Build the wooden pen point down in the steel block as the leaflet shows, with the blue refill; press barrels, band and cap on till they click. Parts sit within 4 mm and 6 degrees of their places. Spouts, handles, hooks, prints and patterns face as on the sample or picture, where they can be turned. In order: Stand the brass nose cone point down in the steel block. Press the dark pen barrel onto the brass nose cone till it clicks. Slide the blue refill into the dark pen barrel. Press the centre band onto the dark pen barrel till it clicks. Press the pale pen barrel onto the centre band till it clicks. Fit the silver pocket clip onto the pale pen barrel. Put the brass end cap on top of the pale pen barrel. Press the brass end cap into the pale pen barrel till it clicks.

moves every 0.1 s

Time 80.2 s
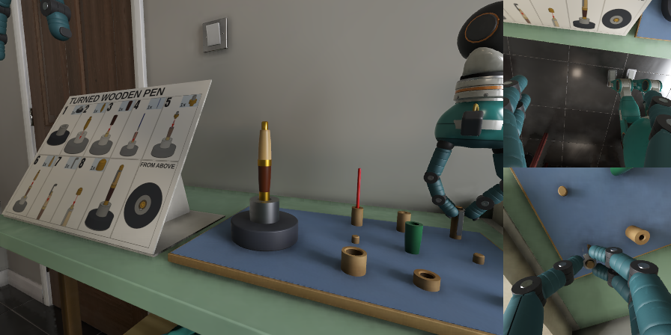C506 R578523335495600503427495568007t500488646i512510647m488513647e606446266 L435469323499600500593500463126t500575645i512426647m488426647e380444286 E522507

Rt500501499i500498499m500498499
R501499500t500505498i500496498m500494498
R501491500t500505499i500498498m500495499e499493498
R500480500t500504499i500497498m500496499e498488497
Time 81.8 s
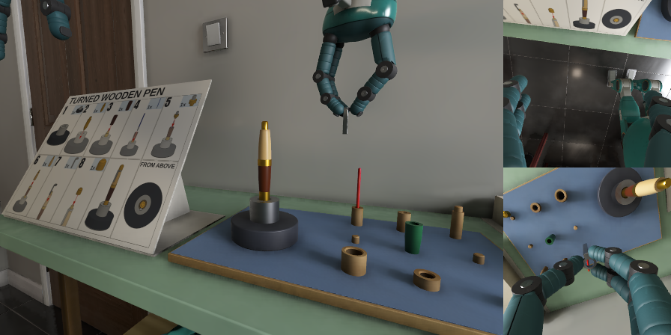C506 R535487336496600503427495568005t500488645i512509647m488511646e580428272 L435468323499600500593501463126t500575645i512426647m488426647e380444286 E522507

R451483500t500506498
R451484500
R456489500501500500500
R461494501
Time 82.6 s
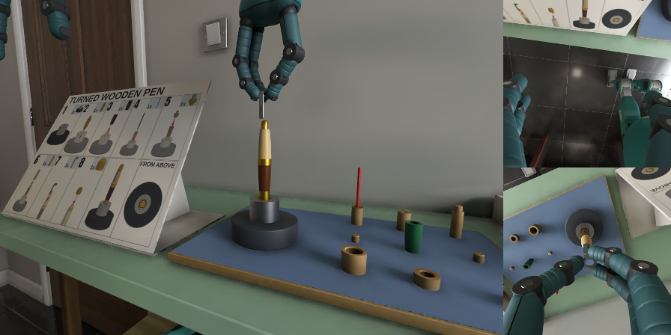C506 R507481336496600504427495568005t500488645i512509647m488512646e556427277 L435468323499600500593501463126t500575645i512426647m488426647e380444286 E522507

hold
hold
hold
hold
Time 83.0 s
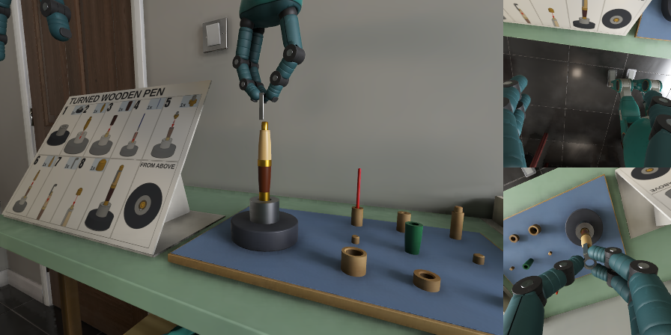C506 R507482336496600504427495568005t500488645i512509647m488512646e557427277 L435469323499600500593500463126t500575645i512426647m488426647e380444286 E522507

R500508500499500500500
R500515501499501500500
R501518501498501500500
R501516501
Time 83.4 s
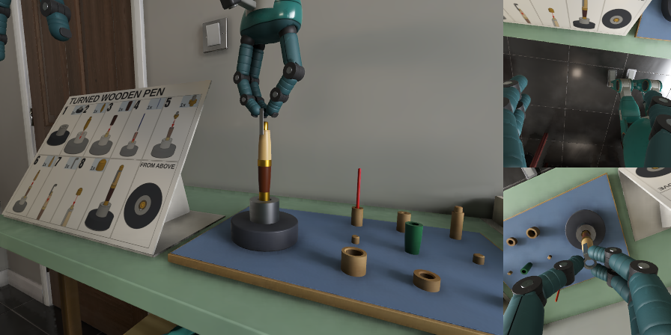C506 R507488336496600501427496569005t500488645i512509647m488512646e557430278 L435469323499600500593500463126t500575645i512426647m488426647e380444286 E522507

R500512501
R500510500500501500500
R500509500
R500508500
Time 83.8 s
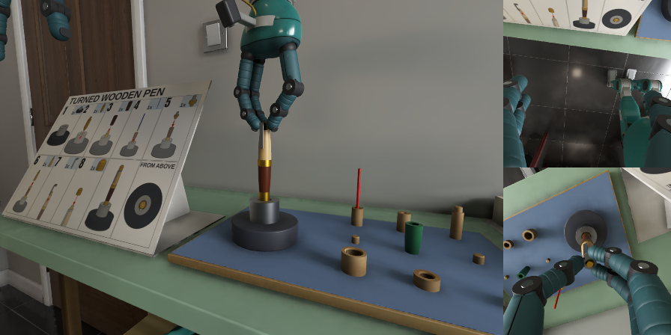C506 R507492336496600501428496569005t500488645i512509647m488512646e558432279 L435469323499600500593500463126t500575645i512426647m488426647e380444286 E522507

R500505500
hold
hold
hold
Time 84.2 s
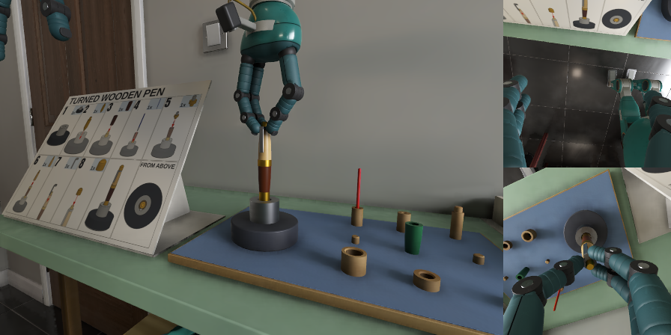C506 R507493336496600501428496569005t500488645i512509647m488512646e558433279 L435469323499600500593500463126t500575645i512426647m488426647e380444286 E522507

hold
R500501500t500503499i500498499m500498499
Rt500499500i500501500m500501500
Rt500498500i500502500m500502500
Rt500497500i500503500m500503500
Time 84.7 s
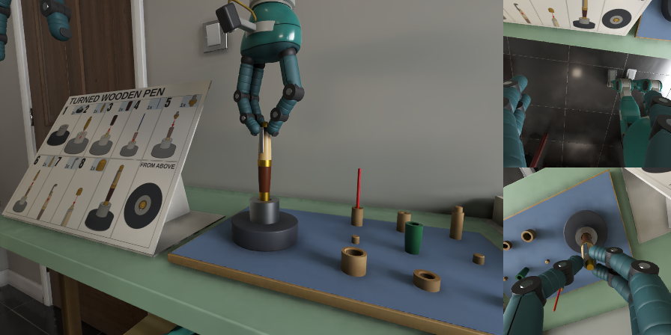C506 R507493336496600501428496569008t500487646i512510647m488513646e558433279 L435469323499600500593500463126t500575645i512426647m488426647e380444286 E522507

R500498500t500496500i500504500m500504500
R500490500t500491500i500512500m500510500
R501481499500499500500t500490500i500516499m500514500e496490495
R505480495500496500500i500511500m500509500
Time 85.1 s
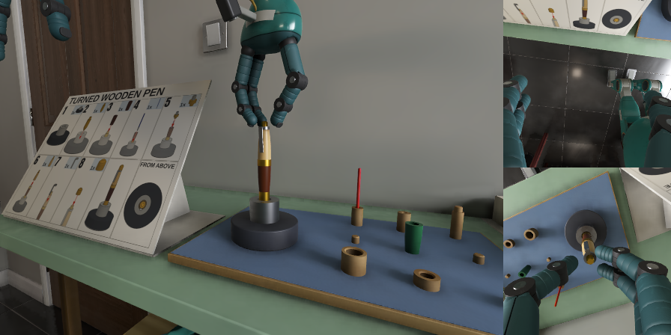C506 R507489336496600501428496569024t500479646i512520647m488521646e557431278 L435468323499600500593500463126t500575645i512426647m488426647e380444286 E522507

R512485491500492500500i500505500m500503500
R522496484500488500500t500498500
R531508478500485500500i500499500
R535515475500482500500e546497489
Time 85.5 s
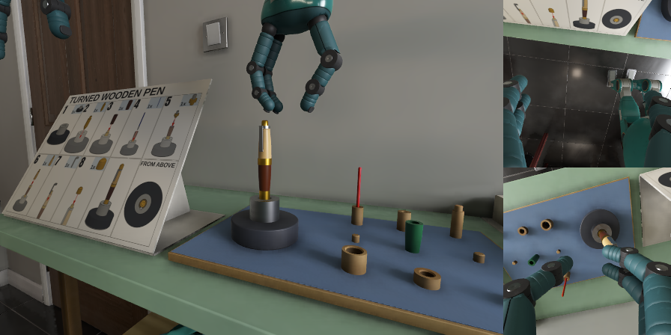C506 R516487329496600501417496556033t500475646i512525647m488525646e570427275 L435468323499600500593500463126t500575645i512426647m488426647e380444286 E522507

R535518475500481500500e544499487
R534521475500482500500e542504487
R534523475499482500500e540509487
R534523476499481499500e537509485
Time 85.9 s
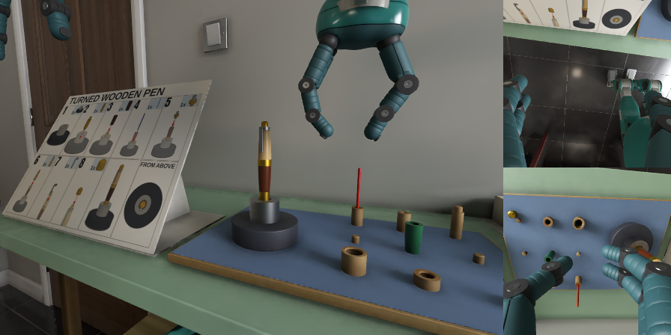C506 R531496318495600500405495530032t500475646i512524647m488524646e590429269 L435469323499600500593500463126t500575645i512426647m488426647e380444286 E522507

R533523476500481499500e535510484
R532524476500482500500e534512483
R533526476500482500500e532513482
R533527477500482499500e530513481
